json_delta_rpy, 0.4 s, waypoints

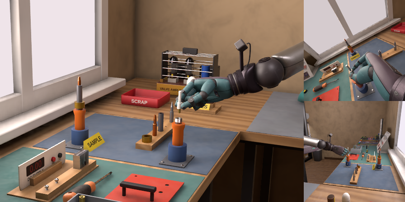R 508 198 149, 11 88 -46, 99 -13 0, 1, tips 16 35 124, 16 57 125, 7 45 64, -10 42 58, -22 41 52. Camera -308 1147 471, 68 -69 -25, -71 -70 2

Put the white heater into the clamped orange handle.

{"arm": {"position": {"x": -4.7, "y": 5.6, "z": -3.1}, "rotation": {"roll": 0.3, "pitch": -0.1, "yaw": 0.1}, "grip": 0.00, "thumb": {"thumb_x": 0.6, "thumb_y": 5.1, "thumb_z": -2.3}, "index": {"index_x": 0.8, "index_y": -5.3, "index_z": -1.7}, "middle": {"middle_x": 0.0, "middle_y": -0.1, "middle_z": 0.0}, "ring": {"ring_x": -0.1, "ring_y": -0.1, "ring_z": 0.1}, "little": {"little_x": 0.4, "little_y": 0.0, "little_z": 0.0}}}
